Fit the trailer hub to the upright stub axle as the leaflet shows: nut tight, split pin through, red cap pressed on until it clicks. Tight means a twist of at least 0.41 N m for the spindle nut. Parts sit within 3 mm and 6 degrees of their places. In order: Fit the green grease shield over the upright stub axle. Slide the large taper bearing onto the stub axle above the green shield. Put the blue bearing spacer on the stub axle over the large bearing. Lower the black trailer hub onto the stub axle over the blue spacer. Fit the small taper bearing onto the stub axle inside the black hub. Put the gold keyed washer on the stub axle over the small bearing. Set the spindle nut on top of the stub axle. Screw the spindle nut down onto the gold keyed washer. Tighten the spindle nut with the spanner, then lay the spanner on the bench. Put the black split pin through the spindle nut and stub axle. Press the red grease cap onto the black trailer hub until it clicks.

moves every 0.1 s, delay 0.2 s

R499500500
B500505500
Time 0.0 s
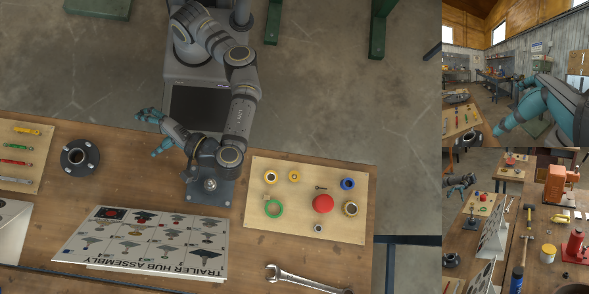C577 R455715311418557498468456584081t513490603i518589604m503590605e513730364

B500516500
B501531500
B501545500
B501555500
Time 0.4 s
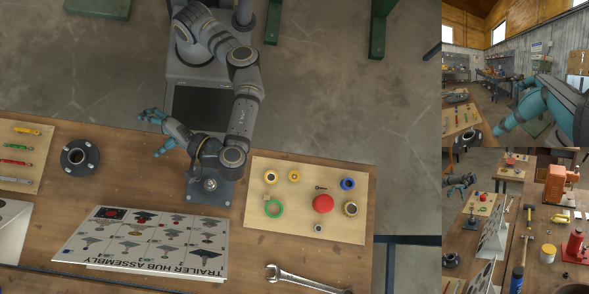C577 R459715311418557498468457584081t513490603i518589604m503590605e516730364

B501558500
B501556500
B501548500
B501537500
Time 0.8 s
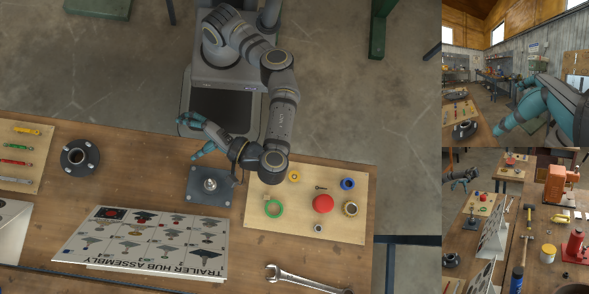C577 R482715309418557498468456584081t513490603i518589604m503590605e537730362

B500522500
hold
hold
hold
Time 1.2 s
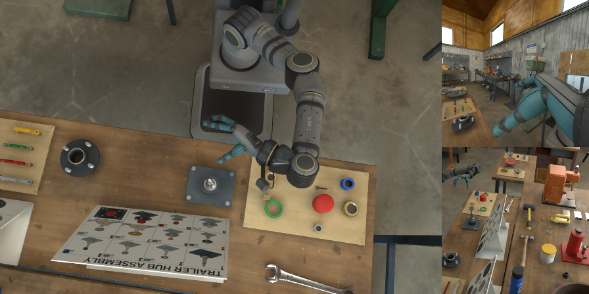C577 R496715307417556498468456584081t513490603i518589604m503590605e553730360

hold
hold
hold
hold
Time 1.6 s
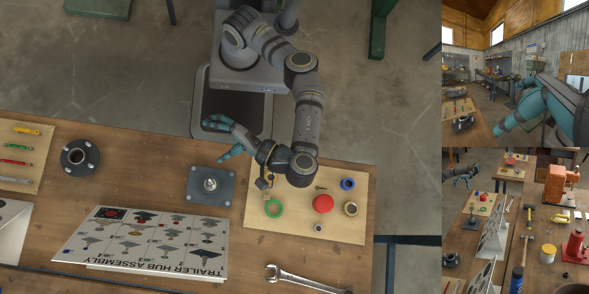C577 R495715308418557498468456584081t513490603i518589604m503590605e553730360

hold
R496502498502498497500
R491507495504495492500
R485513491508490485500
R480521487512484478500e497488505
R477529482515477471500e496484507
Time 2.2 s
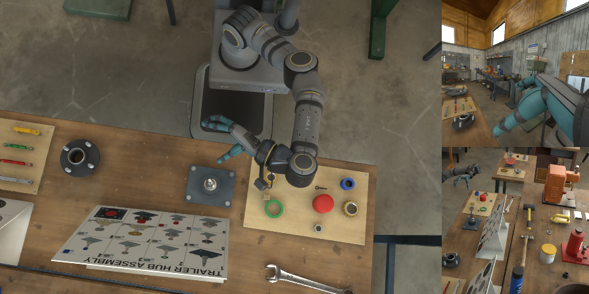C577 R495715307419559497465456583081t513490603i518589604m503590605e553729360

R477538477517470466500e494480509
R482545473518463462500e492475511
R490552468517455459500e490472514
R502555464515447459500e488469517
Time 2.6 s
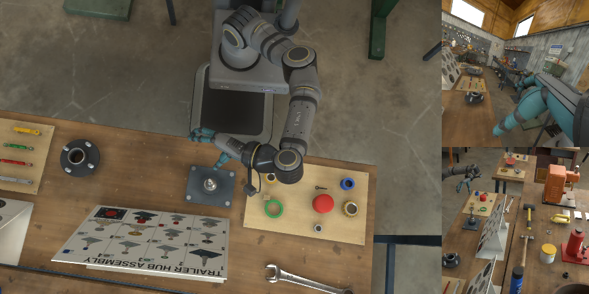C577 R488725302440580493437459565081t513490603i518589604m503590605e551725362

R516554462510440461500e486467520
R530549460503436465500e484466523
R543541461495434469500e481465526
R553530463487435475500e478465528
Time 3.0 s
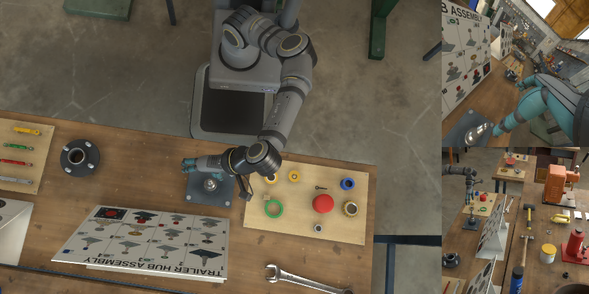C577 R489743291487599490402489515081t513490603i518589604m503590605e547716366

R559518468479438482500e476466531
R561505473472445489500e474468533
R559495480468453496500e472470534
R556488487465464500500e470473535
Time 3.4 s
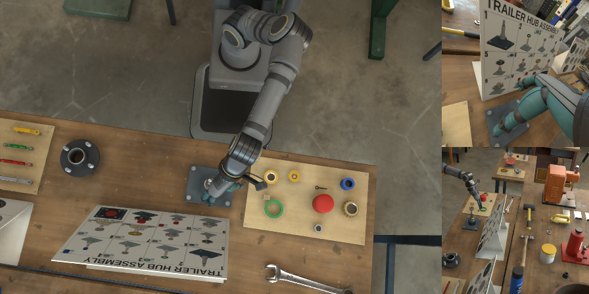C577 R505754278527596487418516445081t513490603i518589604m503590605e541705374

R552484495465479499500e470477535
R543484502470495496500e473481533
R531491511478508493500e475485529
R519501519488516492500e478488526
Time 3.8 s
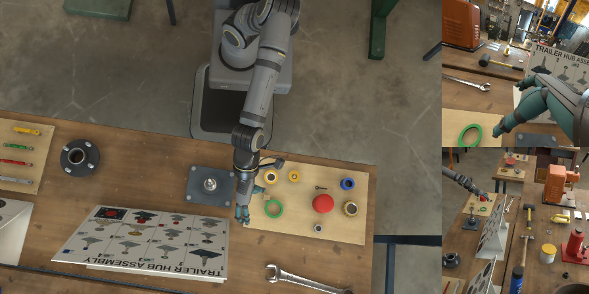C577 R522753272538588472449495414081t513490603i518589604m503590605e532696385

R510512527497519492500e480491522
R505520532505520493500
R503525535509519494500
R502529536512517494500
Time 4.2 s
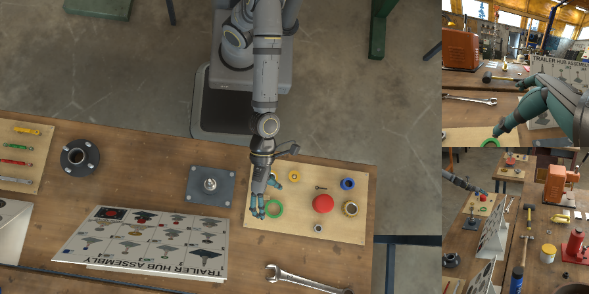C577 R533750276541575448440479423081t513490603i518589604m503590605e525692394

R502528535513514495500
R502525532513511496500
R502520527512508498500
R501515519509506499500
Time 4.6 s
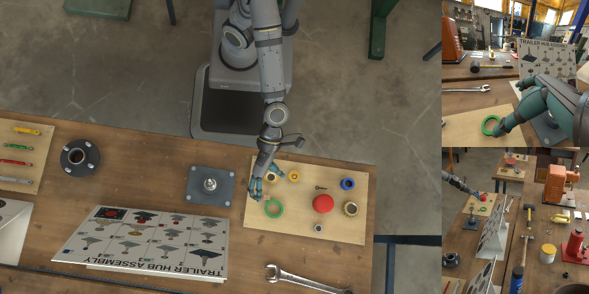C577 R534758287536578448425491435081t513490603i518589604m503590605e521691399

R501509511
hold
hold
hold
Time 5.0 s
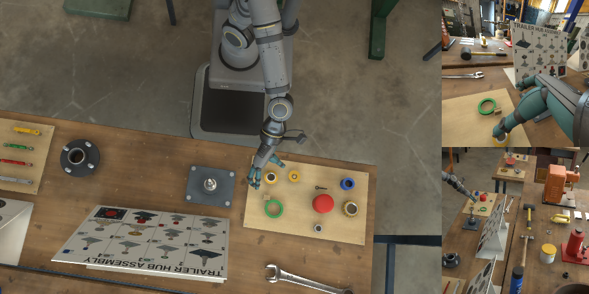C577 R535764295533582454420499440081t513490603i518589604m503590605e519690400

hold
Rm500499500
Ri498500500m500487500
Ri497500500m500460488
Ri496500500m501454471
Ri497500500m502465461
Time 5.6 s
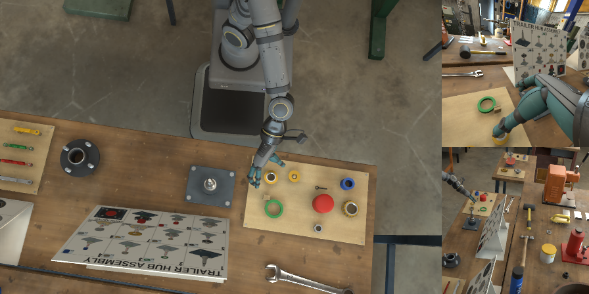C577 R535764295533583455420499440081t513490603i517589604m503586605e519690400

Rm502485470
hold
Rm500499494
hold
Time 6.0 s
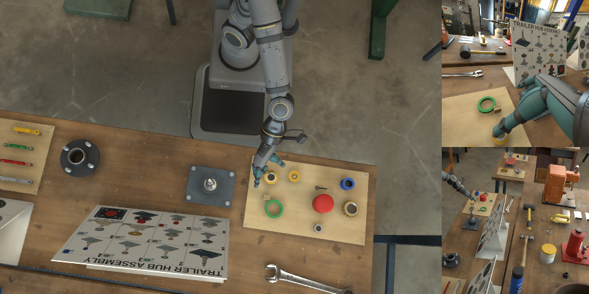C577 R535764295533583455420499440062t513490603i514589604m505539572e519690400

R500502497t500505501i500495501m500500499
R501505492
R503510485500500499500t500505501i500495501
R505515478t500505501
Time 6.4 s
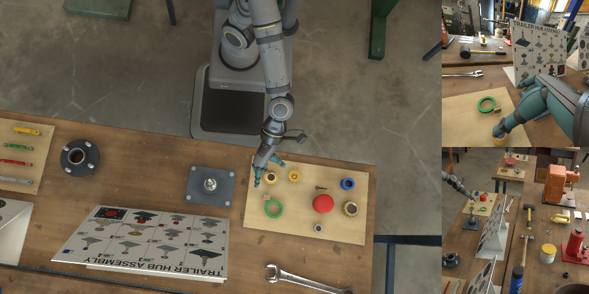C577 R535765295533583455420499440059t513491604i513587605m505537562e519690400

R507519472t500515502i500490501m500500498
R507522469t500501500i500502499m500499500
R508523469t500511501i500495501m500500499
R507524470t500494499i499511498m500500501
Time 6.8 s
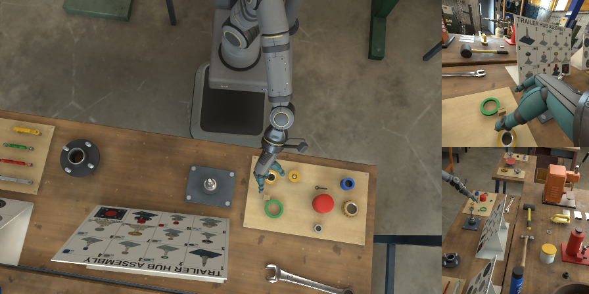C577 R536769289534583455420500440044t513499605i513576607m505537562e527692394

R506523473t500502500i500504499
R505521477t500513500i500491501m500500498
R504518483t501527498i501475500
R502515489t500492499i500507498m500500501
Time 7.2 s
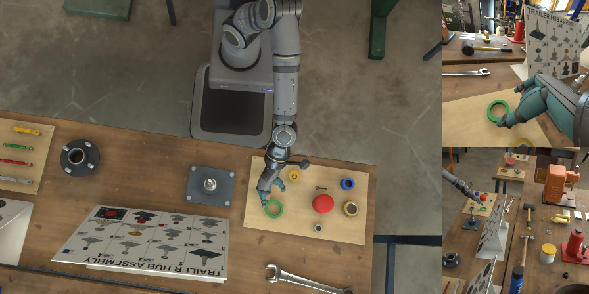C577 R539776280534583455420500440043t513502606i513578607m505537562e536698384

R501511493
R500507496i499520497
hold
hold
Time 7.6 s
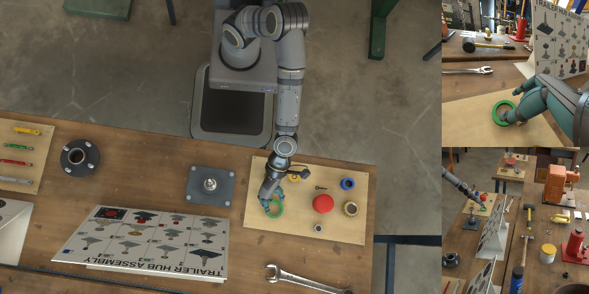C577 R540782275534583455420500440028t513511606i513567608m505536561e540702379

hold
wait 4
R500503499
R501508498
R502513497
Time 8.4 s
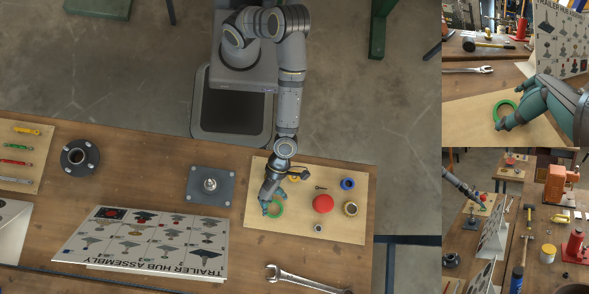C577 R540783275534583455420500440047t513497605i513578607m505537562e540702378

R502516497
R501516498
R501514498
R500511499
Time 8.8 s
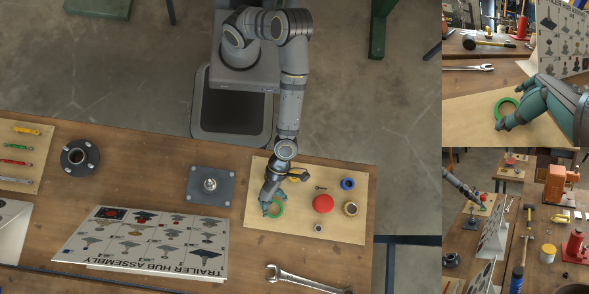C577 R541786274534583455420500440048t513497605i513578607m505537562e543704377

R500509499
R499506499
R499505500
hold
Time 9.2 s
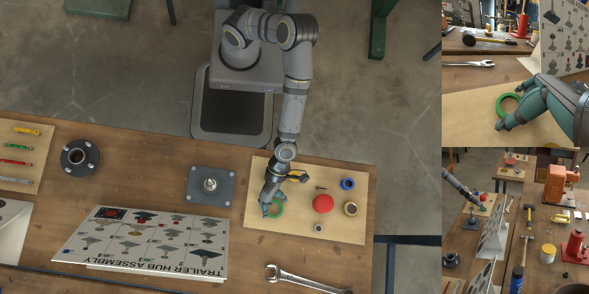C577 R541790274534583455420500440048t513497605i513578607m505537562e546707376

hold
hold
Rt500502500i500504499
Rt500504500i500502499
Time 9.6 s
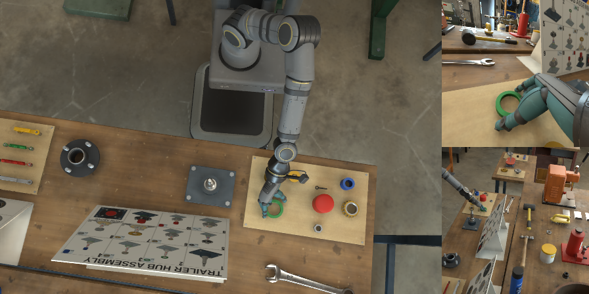C577 R541792274534583455420500440047t513498605i513579607m505537562e548708375

Ri500502499
Rt500503500i500501499
Rt499503500i500503499
Rt499503500
Rt500503500i500508498
Rt500503500
hold
Rt499503500
hold
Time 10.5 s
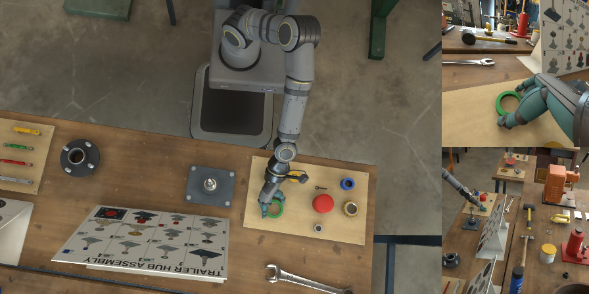C577 R541792274534583455420500440043t513504605i513581606m505537562e548708375

Rt499503500
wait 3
Rt500499500
Rt500504500i500496501m500500499
Rt500510500i500489502m500500497
Rt500516499i500484502
Rm500500497
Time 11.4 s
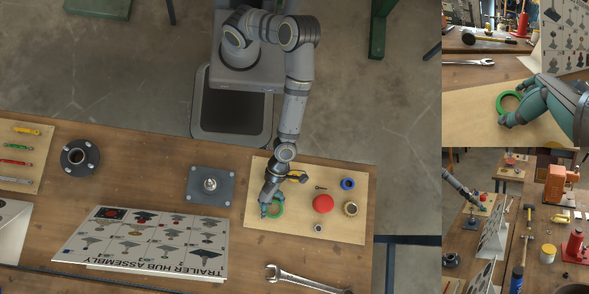C577 R541792274534583455420500440041t513506605i513582606m505537562e548708375

Rt500514498m500500497
hold
Rm500500497
hold
hold
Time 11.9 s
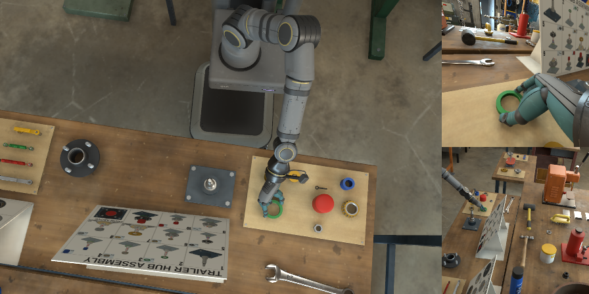C577 R541792274534583455420500440034t513509605i513575607m505537557e548708375

Rt501514499m500500498
R499499500
hold
Rm500501498
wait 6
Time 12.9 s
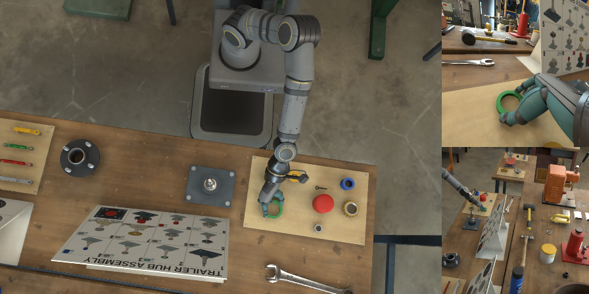C577 R541792274534583455420500440034t513509605i513575607m505538552e547708375

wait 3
Rt501507500i500496501
Rt500499500i500501500
hold
Rt500499500i500502500
Rt500498500i500502500
hold
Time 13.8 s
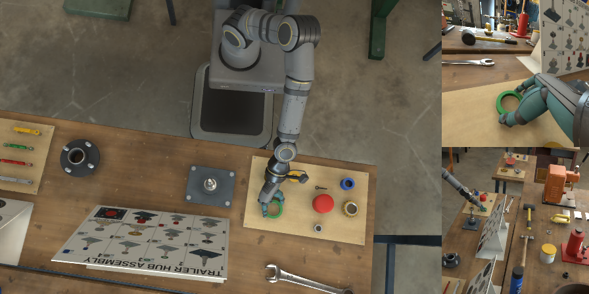C577 R541792274534583455420500440038t513507605i512577607m505538552e547708375

Ri500502500
Rt500494500i500504499m500499504
Rt500491500i500505499m500498506
Ri500505499m500499507
Rm500500505
Ri500500499m500501504
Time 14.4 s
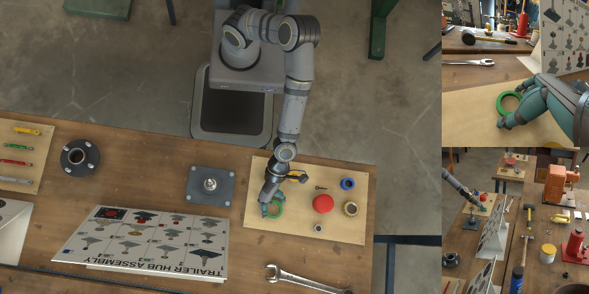C577 R541792274534583455420500440046t513499605i512580606m505536557e547708375

hold
hold
R498490501500498500500t500499500i500502500
R496481503
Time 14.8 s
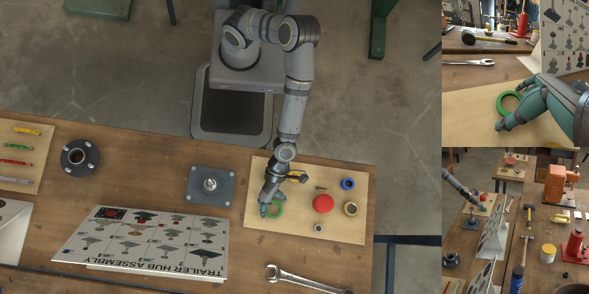C577 R541792274534583455420500440049t513497605i512581605m505537562e547708375

R495476503500497500500
R496478504
R497483502
R498489501500499499500
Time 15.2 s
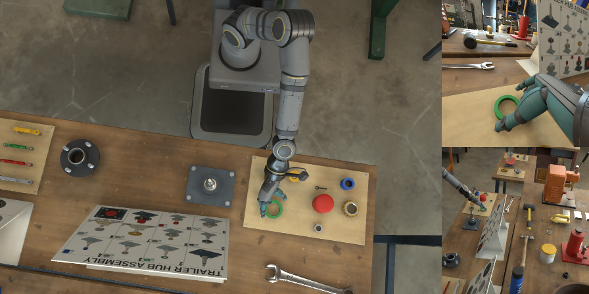C577 R541787274535582455421500439052t513496605i512583606m505537562e543705377

hold
hold
R499499500
hold
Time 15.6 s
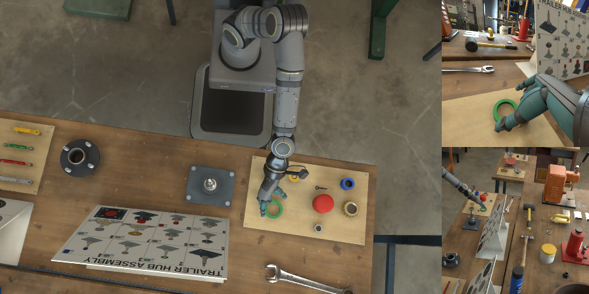C577 R540783275536582456422500438052t513496605i512583606m505537562e539702378

hold
R500503499t500501500e507504500
R501507498t500506501i500494501m500500499e510506498
R503512497t500501500i500499500m500500501
R503515497t500506501i500494501m500500499
R502516497t500498499i500502499m500500501
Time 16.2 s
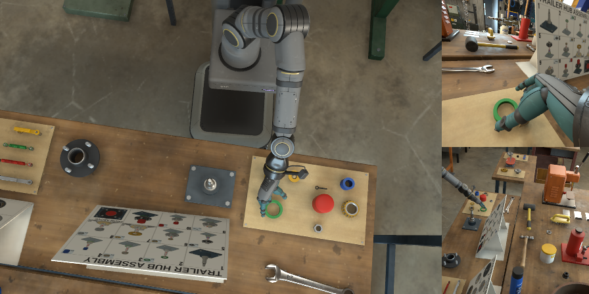C577 R540784275536582456422501437049t513497605i512582606m505537562e540702378

R501515498t500503500i500497500m500499500
R500512499t500509501i500491501m500500498
R500509499t500497499i500503499m500500501
R499506499t500495499m500500501
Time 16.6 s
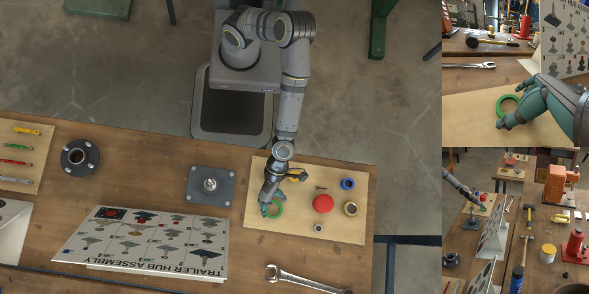C577 R541789274536582456422501437046t513500605i512579606m505537562e545706376

R500505500
hold
R499501500
hold
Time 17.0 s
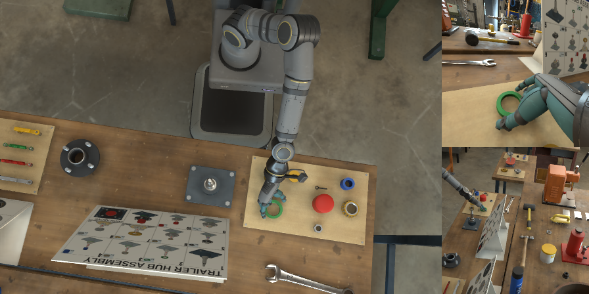C577 R541791273536582456422501437048t513498605i512581605m505536562e548708376

Rt500503500i500496500
Rt500505500i500493500
Rt500505500
Rt500505500i500494500
Rt500505500i500493500
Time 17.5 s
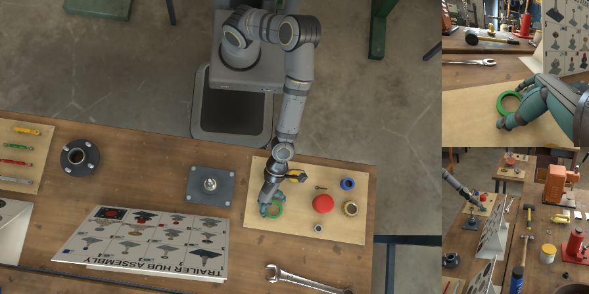C577 R541792273536582456422501438043t513501604i512577605m505536562e548708376

Rt500505500i500494500
Rt500501500i500499500
Rt500505500i501494500m500500499
Rt500512500i501487500m500500497
Rt501517499i502482498
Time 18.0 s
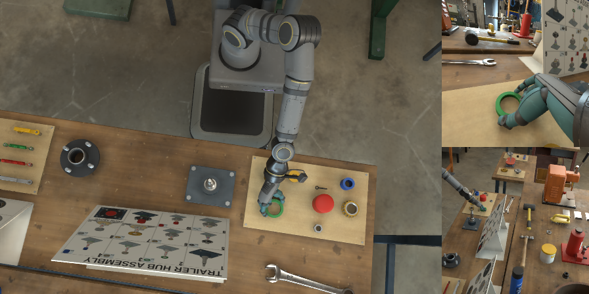C577 R541792273536582456422501438037t513504604i512572605m505536562e548708376

Rm500500497
Rt501518499i501482498m500500497
Ri501483498
Rm500500497
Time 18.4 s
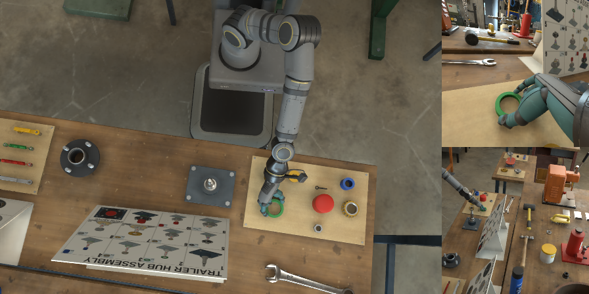C577 R541792273536582456422501438035t513505605i513570605m505537559e548708376

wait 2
R499493500m500500498
R499485500
R497473501500502501500
R495463502500504501500t500517497i501483497m500501498
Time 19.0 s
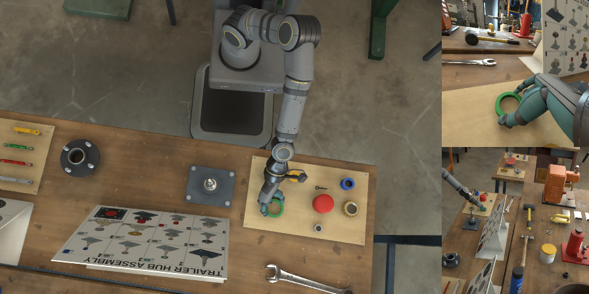C577 R541791274536582456422501437035t513505605i513570605m505537555e548708376

R489451504500508500500
R483443507500512500500
R475441510500515499500t503518497
R467444513500516500500
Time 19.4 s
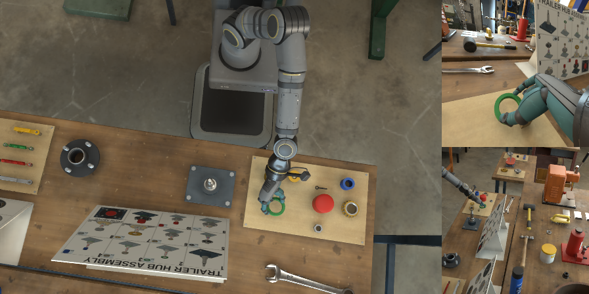C577 R541783274534583455420500440030t512509605i513565605m505537553e539702378

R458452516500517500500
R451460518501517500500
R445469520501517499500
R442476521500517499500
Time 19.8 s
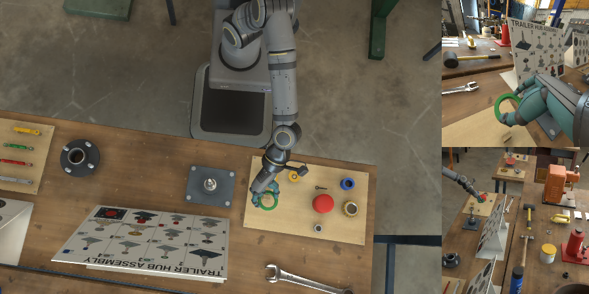C577 R530763278526582449411500455030t513508604i513565605m505538552e529695386

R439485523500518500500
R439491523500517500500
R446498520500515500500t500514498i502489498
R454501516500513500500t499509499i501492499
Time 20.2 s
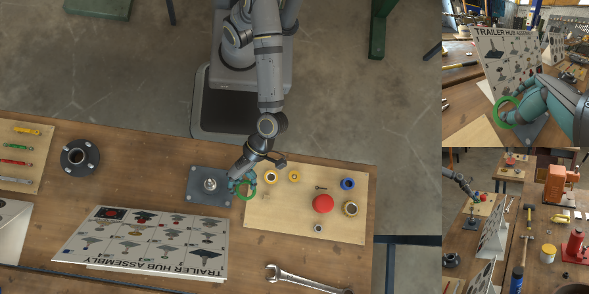C577 R512754284516582445404501473016t514518603i513555604m505538552e522692393

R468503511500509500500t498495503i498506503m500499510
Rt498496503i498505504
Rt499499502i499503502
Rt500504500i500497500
